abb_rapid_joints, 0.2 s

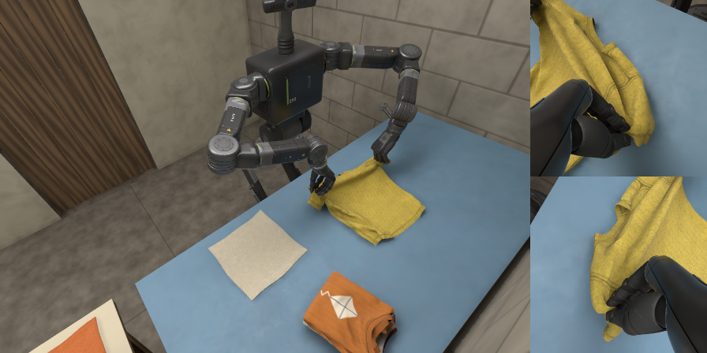R joints 86 50 -102 121 80 -65 -7, 335 -166 893, -7 -39 -92, 17 90 -40, 0, tips 15 37 125, 21 51 126, 4 50 125, -12 47 122, -28 49 109. L joints 84 50 -101 107 96 -63 -52, 384 187 876, 8 29 -95, 25 92 30, 0, tips 14 -37 126, 20 -50 125, 4 -50 125, -12 -47 121, -28 -49 109. Torso joints 325. Base. Camera 873 -732 1712, -61 39 -69, 61 79 -9
T_ROB_R: MoveAbsJ [85.8,50.5,-102.0,121.5,80.3,-64.7,-7.4], vmax, fine, tool0;
T_ROB_R: g_MoveTo 0.0;
T_ROB_R: Set_thumb [15.1,37.3,125.4];
T_ROB_R: Set_index [21.2,51.4,125.9];
T_ROB_R: Set_middle [4.0,49.5,125.3];
T_ROB_R: Set_ring [-12.3,47.0,121.7];
T_ROB_R: Set_little [-27.6,48.7,109.2];
T_ROB_L: MoveAbsJ [84.1,49.9,-101.3,107.0,96.0,-62.7,-52.0], vmax, fine, tool0;
T_ROB_L: g_MoveTo 0.0;
T_ROB_L: Set_thumb [13.6,-36.7,125.7];
T_ROB_L: Set_index [20.3,-49.8,125.3];
T_ROB_L: Set_middle [4.4,-50.4,125.3];
T_ROB_L: Set_ring [-12.1,-47.0,121.4];
T_ROB_L: Set_little [-27.9,-49.0,109.2];
Set_torso [324.8];
Set_base [0.0,0.0,0.0];

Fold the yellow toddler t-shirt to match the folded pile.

T_ROB_R: MoveAbsJ [84.6,49.2,-102.8,120.3,78.8,-64.6,-7.4], vmax, fine, tool0;
T_ROB_R: Set_thumb [16.8,57.9,117.6];
T_ROB_R: Set_index [19.8,39.0,120.9];
T_ROB_R: Set_middle [4.6,45.3,122.6];
T_ROB_R: Set_ring [-12.2,46.5,122.0];
T_ROB_R: Set_little [-27.1,49.0,109.1];
T_ROB_L: MoveAbsJ [83.9,48.2,-102.7,107.2,92.1,-62.8,-49.4], vmax, fine, tool0;
T_ROB_L: Set_thumb [16.6,-59.0,117.8];
T_ROB_L: Set_index [19.5,-39.7,121.1];
T_ROB_L: Set_middle [4.7,-46.1,123.3];
T_ROB_L: Set_ring [-12.1,-46.9,121.4];
